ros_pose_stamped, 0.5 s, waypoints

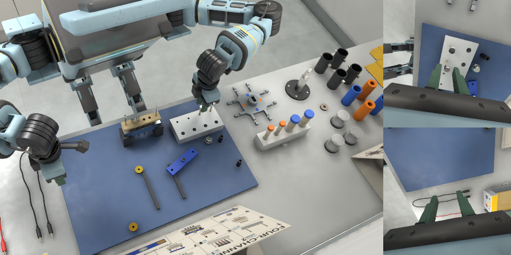R 486 -315 181, 0 0 -100, 100 -9 0, 42. L 419 192 106, 0 0 -100, 100 -9 0, 26. Base. Camera 943 -278 1066, -41 34 -85, 50 86 11
right_pose: {position: {x: 0.4856, y: -0.3148, z: 0.1809}, orientation: {x: 0.739, y: 0.673, z: 0.001, w: 0.001}}
right_gripper: {position: 0.0422}
left_pose: {position: {x: 0.4190, y: 0.1922, z: 0.1058}, orientation: {x: -0.737, y: -0.676, z: 0.002, w: 0.001}}
left_gripper: {position: 0.0258}
base: {forward: 0.0000, left: 0.0000, turn_left: 0.000}

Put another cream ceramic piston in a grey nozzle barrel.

right_pose: {position: {x: 0.4855, y: -0.3148, z: 0.1809}, orientation: {x: 0.739, y: 0.673, z: 0.001, w: 0.001}}
left_pose: {position: {x: 0.4189, y: 0.1920, z: 0.0955}, orientation: {x: -0.737, y: -0.676, z: 0.002, w: 0.000}}
base: {forward: -0.0001, left: 0.0002, turn_left: 0.000}
